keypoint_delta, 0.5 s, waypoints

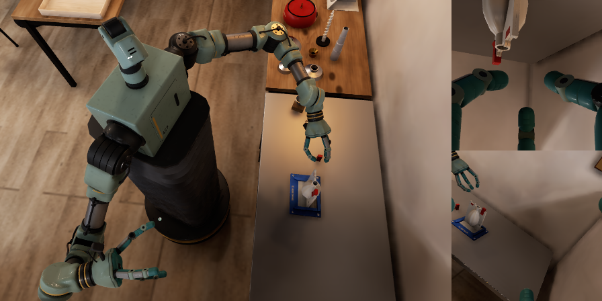R -205 798 95, 96 7 26, 26 4 -96, 142, tips 0 -82 147, 71 41 147, -71 41 147. L 345 1054 490, 22 63 -75, 71 42 56, 41, tips 0 28 146, 25 -14 146, -25 -15 147. Base. Camera 1290, -3 90 44, 100 3 0

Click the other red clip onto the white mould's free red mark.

R501500499 L471599546552517594611522553t500500500i501499500m500500500 B500500500
